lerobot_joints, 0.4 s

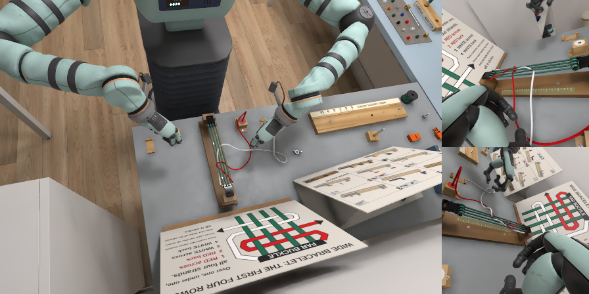R joints 67 69 -56 121 88 -66 43, 480 -144 930, 0 0 -100, 71 70 0, 6, tips 14 26 91, 15 53 92, 6 36 62. L joints 74 62 -70 102 107 -56 25, 505 122 882, -24 -9 -97, -68 73 10, 7, tips 14 -25 90, 15 -54 92, 5 -37 62. Torso joints 215. Base. Camera 790 -153 1596, -35 21 -91, 25 96 12
{"right_j1.pos": 67.1, "right_j2.pos": 69.2, "right_j3.pos": -56.3, "right_j4.pos": 121.0, "right_j5.pos": 87.5, "right_j6.pos": -65.9, "right_j7.pos": 42.9, "right_grip.pos": 7, "right_thumb_x.pos": 14.5, "right_thumb_y.pos": 25.9, "right_thumb_z.pos": 90.6, "right_index_x.pos": 14.8, "right_index_y.pos": 52.9, "right_index_z.pos": 92.0, "right_middle_x.pos": 5.6, "right_middle_y.pos": 36.2, "right_middle_z.pos": 62.4, "left_j1.pos": 74.3, "left_j2.pos": 61.7, "left_j3.pos": -70.0, "left_j4.pos": 101.6, "left_j5.pos": 106.7, "left_j6.pos": -56.5, "left_j7.pos": 24.9, "left_grip.pos": 9, "left_thumb_x.pos": 14.2, "left_thumb_y.pos": -25.5, "left_thumb_z.pos": 90.4, "left_index_x.pos": 14.6, "left_index_y.pos": -53.5, "left_index_z.pos": 92.0, "left_middle_x.pos": 5.0, "left_middle_y.pos": -36.6, "left_middle_z.pos": 61.9, "t1.pos": 214.6, "forward.pos": 0.0, "left.pos": 0.0, "turn_left.pos": 0.0}

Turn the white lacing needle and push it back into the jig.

{"right_j1.pos": 67.1, "right_j2.pos": 69.1, "right_j3.pos": -56.4, "right_j4.pos": 120.9, "right_j5.pos": 87.6, "right_j6.pos": -65.9, "right_j7.pos": 42.9, "right_grip.pos": 7, "right_thumb_x.pos": 14.7, "right_thumb_y.pos": 25.0, "right_thumb_z.pos": 90.4, "right_index_x.pos": 14.8, "right_index_y.pos": 52.8, "right_index_z.pos": 92.0, "right_middle_x.pos": 5.6, "right_middle_y.pos": 36.2, "right_middle_z.pos": 62.6, "left_j1.pos": 71.9, "left_j2.pos": 61.8, "left_j3.pos": -65.8, "left_j4.pos": 96.6, "left_j5.pos": 118.1, "left_j6.pos": -67.3, "left_j7.pos": -12.7, "left_grip.pos": 8, "left_thumb_x.pos": 14.8, "left_thumb_y.pos": -25.9, "left_thumb_z.pos": 91.0, "left_index_x.pos": 14.5, "left_index_y.pos": -53.4, "left_index_z.pos": 91.9, "left_middle_x.pos": 4.7, "left_middle_y.pos": -36.9, "left_middle_z.pos": 62.0, "t1.pos": 214.6, "forward.pos": 0.1, "left.pos": -0.1, "turn_left.pos": 0.0}
